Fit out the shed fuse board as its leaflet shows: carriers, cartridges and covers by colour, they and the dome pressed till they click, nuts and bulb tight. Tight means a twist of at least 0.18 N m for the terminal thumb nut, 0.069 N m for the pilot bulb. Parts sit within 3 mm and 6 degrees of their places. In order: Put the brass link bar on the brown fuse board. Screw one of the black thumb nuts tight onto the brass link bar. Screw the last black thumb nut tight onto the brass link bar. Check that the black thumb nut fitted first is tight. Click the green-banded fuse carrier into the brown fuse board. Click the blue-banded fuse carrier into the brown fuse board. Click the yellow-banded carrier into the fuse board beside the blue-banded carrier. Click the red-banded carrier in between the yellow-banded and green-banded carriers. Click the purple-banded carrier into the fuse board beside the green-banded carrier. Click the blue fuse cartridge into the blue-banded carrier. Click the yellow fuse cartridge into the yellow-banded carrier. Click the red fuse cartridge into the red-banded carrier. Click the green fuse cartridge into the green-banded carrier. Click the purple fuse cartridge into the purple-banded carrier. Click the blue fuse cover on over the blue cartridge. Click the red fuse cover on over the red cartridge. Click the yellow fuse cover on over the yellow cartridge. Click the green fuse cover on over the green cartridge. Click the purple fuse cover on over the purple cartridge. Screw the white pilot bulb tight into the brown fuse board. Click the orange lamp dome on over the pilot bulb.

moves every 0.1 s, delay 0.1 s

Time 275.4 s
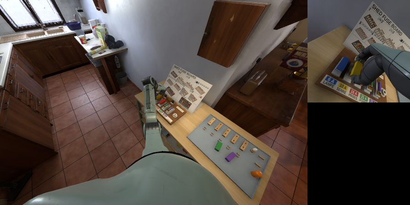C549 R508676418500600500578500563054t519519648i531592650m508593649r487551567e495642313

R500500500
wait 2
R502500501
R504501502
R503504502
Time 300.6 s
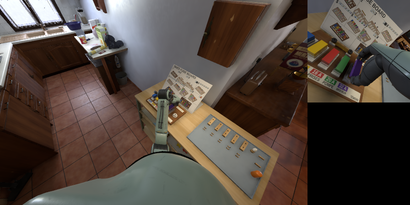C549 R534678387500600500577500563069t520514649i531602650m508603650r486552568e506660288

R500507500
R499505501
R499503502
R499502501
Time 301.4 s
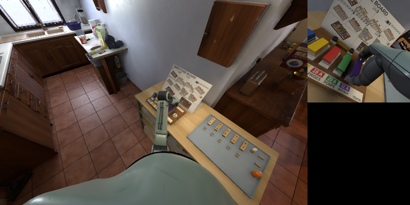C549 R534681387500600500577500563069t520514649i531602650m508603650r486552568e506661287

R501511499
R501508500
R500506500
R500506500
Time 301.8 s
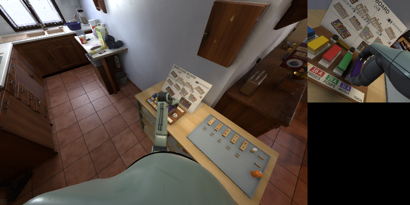C549 R534683387500600500578500563069t520514649i531602650m508603650r486552568e506661287

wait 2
R500504500t501513499i499491500m500496500
R500502500t499500500i500499500m500499500
R500501500t500499500i500501500m500501500
R500499500
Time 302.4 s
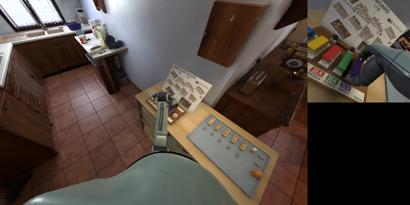C549 R534683387500600500578500563072t519512649i531602650m508603650r486552568e506661286

R500493500t501500500i500501500m500501500
R501486499i500501500m500501500
R510478494t500495500i500505500m500505500r500500501
R518476489t500492500i500506500m500506500r500498505
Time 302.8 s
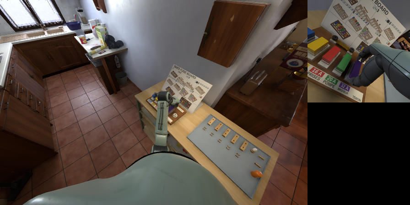C549 R535679386500600500577500563074t520511649i531604650m508605650r486552568e507660288

R514484491t499493500i500503500m500504500r500499506
Rt500497500m501500500r500499506
Rm500498500r500499506
Rr500498505
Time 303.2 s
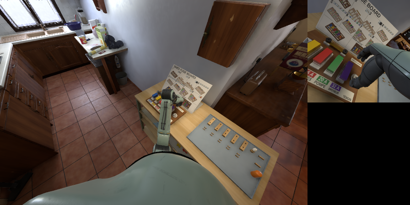C549 R539673384500600500577500563085t519504649i531608650m508609650r486551574e508660288

Rr500498504
hold
R508500495t500504500i500497500m500497500r500499502
R522501487t500508500i500493500m500493500
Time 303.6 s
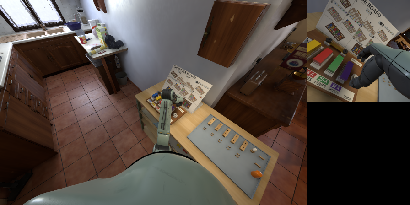C549 R540673383500600500577500563084t520504649i531608650m508608650r486548579e508660288

R535502479500499500500t500511500i500490500m500490500
R543502473t500511500i500489500m500489500
R546502471t500511500i500489500m500489500
R546502471500499500500t500510500i500489500m500489500
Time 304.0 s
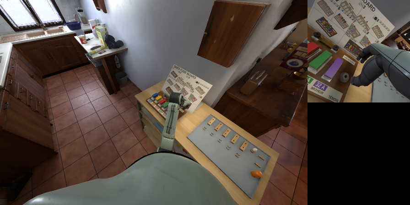C549 R556674374500600500577500564061t520516649i531596650m508596650r486548580e514663280

R546502472t500509500i500489500m500489500
R546502472t500509500i500493500m500494500
R546502472500500500500t500508500i500495500m500495500
R546502471500499500500t500502500i500496500m500496500
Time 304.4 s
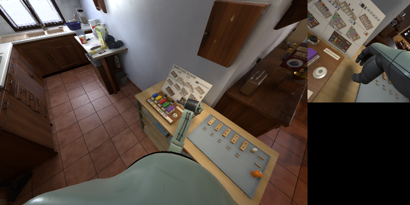C549 R576675361500600500576500565038t520527649i531585650m508585650r486548580e521664274

R546502471i500499500m500499500
R546502472t500505499i500496499m500496499r500501499
R546502472500500499500t500501500i500499500m500499500
R546502472500499499500t500503499i500498499m500498499
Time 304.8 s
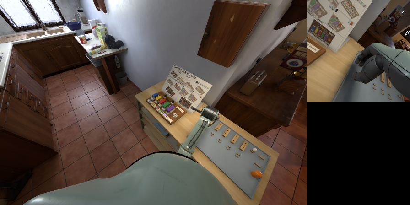C549 R597676349499600500575501566031t520531648i531581650m508581650r486548580e529663270

R546502471t500511498i499494499m500494499r500500497
R547502471t499500500i500501500m500501500r500500501
R547502472500500499500i500502501m500502501
R546502472500499499500
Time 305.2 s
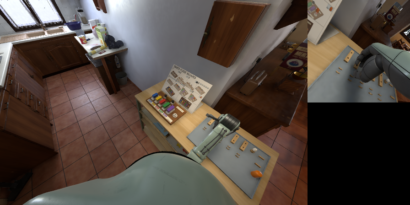C549 R617677336500600500574500567024t520536648i530579649m508579649r486549579e539661268

R546501472t500497501
R546502471
R546502471500499500500
R546502472
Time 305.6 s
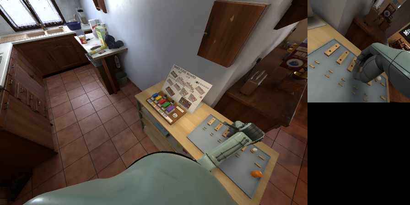C549 R638678324499600500573500568031t519531649i531581650m508581650r486549580e551656265

R546501471
R546501471500500499500
R546502472
R545503472500499499500
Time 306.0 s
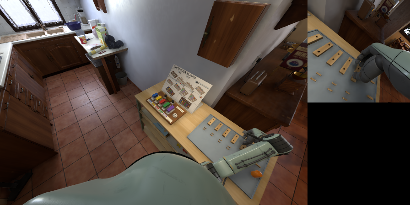C549 R658679311499600500573501569031t519531649i531581650m508581650r486549580e565647261

R539507476
R528511483
R516510491
R506505497
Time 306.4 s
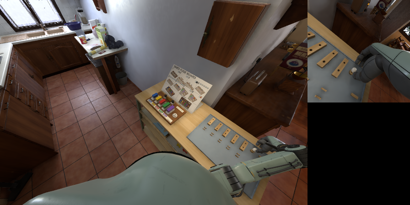C549 R673683302498600500572501570031t519531649i531581650m508581650r486549580e573639258

R500501500
hold
hold
hold
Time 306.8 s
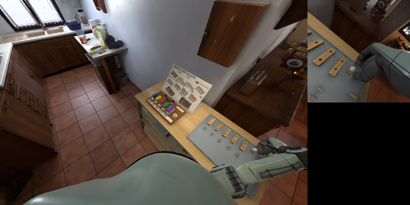C549 R674683301499600500572500569031t519531649i531581650m508581650r486549580e573640258

hold
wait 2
R497509503
R495519505
R495521504
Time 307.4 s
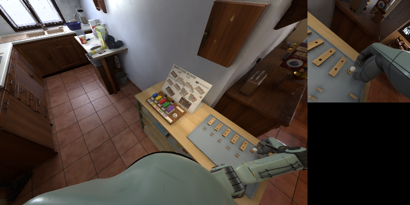C549 R673686302499600500572500569031t519531649i531581650m508581650r486549580e572641258

R498516501
R499509500
R500503499
hold
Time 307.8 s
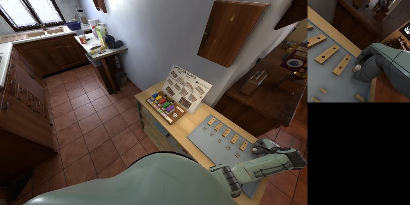C549 R673692303500600500572500569031t519531649i531581650m508581650r486549580e571642258

hold
Rt500503500i500498500m500498500
Rt500506500i500495500m500495500
Ri500495500m500495500
Rt500505500i500494500m500495500
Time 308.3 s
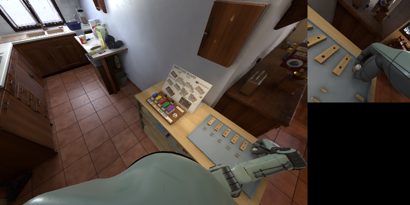C549 R673692302500600500572500569022t519536649i531577650m508578650r486549580e571642258

Rt500505500i500494500m500495500
Rt500505500i500494500m500495500
Rt500505500i500494500m500495500
Rt500502499i500499499m500499499
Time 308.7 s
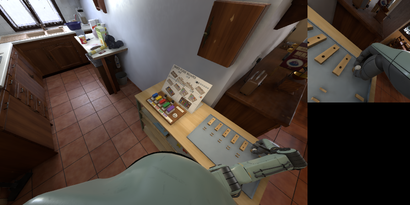C549 R673692302500600500572500569014t519539649i531572651m508573650r486549580e571642258

Rt501507498i499497499m500498499r500500498
Rt501512496i499496498m500496497r500500496
Rt501514496i499494498m500494498
Rm500494497r500500496
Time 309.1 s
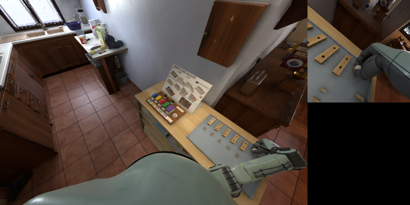C549 R673692302500600500572500569012t519541649i531571650m508573650r486549577e571642258

Ri499493498m500494498r500500497
Rr500500497
Rr500501497
R500499500
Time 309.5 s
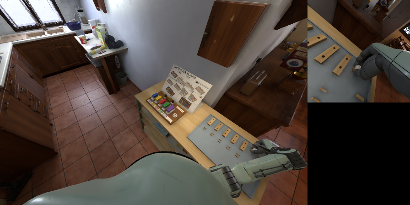C549 R673692302500600500572500569012t519541649i531571650m508572650r486549573e571642258

R500495500r500501497
R500490500
R500485500r500501497
R497481502
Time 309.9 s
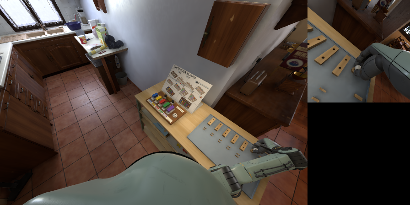C549 R673689302500600500572500569012t519541649i531571650m508572650r486550570e571642258

R485481509500498500500
R470484517500496500500r500501498
R459490523500495500500
R453495527500494500500
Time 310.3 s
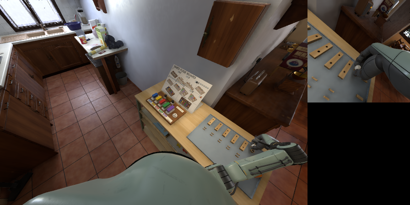C549 R664682307501600500569499572012t519541649i531571650m508572650r486551568e567645259

R451498528500494501500
R451499528500494501500
R452499528500494501500
R452499528500494501500
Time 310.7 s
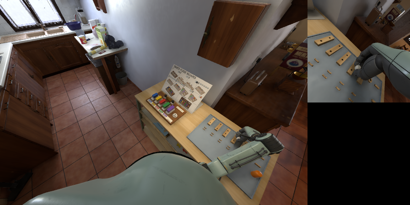C549 R640680321501600500562499578012t519541649i531571650m508572650r486552567e551656263

R452499528500494501500
R451499528500494501500
R451499527500494501500
R451499527500494502500
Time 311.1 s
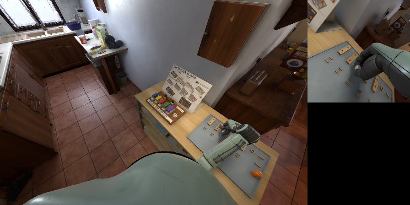C549 R622680331501600500556499583012t519541649i531571650m508572650r486552567e543660265

R452499528500494501500
R452499528500494501500
R452499527500494501500
R452498527500494501500
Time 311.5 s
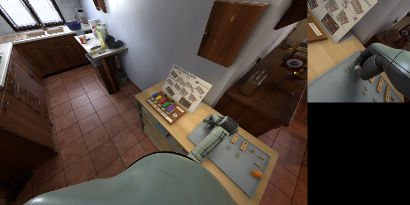C549 R598679345501600500548500588012t519541649i531571650m508572650r486552567e531664267

R452498527500495501500
R452499527500495501500
R452499527500494501500
R452498527501494501500
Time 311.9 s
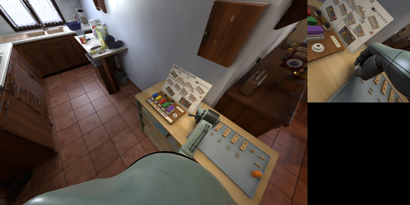C549 R576678356500600499540501592012t519541649i531571650m508572650r486552567e523665269

R452498527501494500500
R453498527500494500500
R453499527500494501500
R454501526501494501500t502513496
